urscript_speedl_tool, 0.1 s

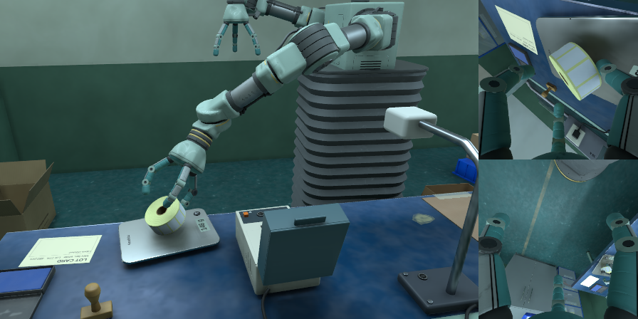R -11 113 1286, 0 100 0, 7 0 -100, 142, tips 0 -82 147, 71 41 147, -71 41 147. L -180 399 735, -49 71 -50, 50 70 51, 91, tips 0 67 146, 42 -23 147, -41 -23 147. Camera 497, 0 38 93, 100 1 0

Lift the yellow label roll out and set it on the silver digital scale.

speedl(in_tool([0.000, 0.000, 0.000, 0.00, 0.00, 0.00]), a=5) # right
rq_move(0) # right
set_thumb([0.000, 0.000, 0.000]) # right
set_index([0.000, 0.000, 0.000]) # right
set_middle([0.000, 0.000, 0.000]) # right
speedl(in_tool([-0.004, 0.017, 0.034, -0.24, 0.00, 0.00]), a=5) # left
rq_move(46) # left
set_thumb([0.000, 0.021, -0.010]) # left
set_index([0.000, 0.000, 0.000]) # left
set_middle([0.000, 0.000, 0.000]) # left
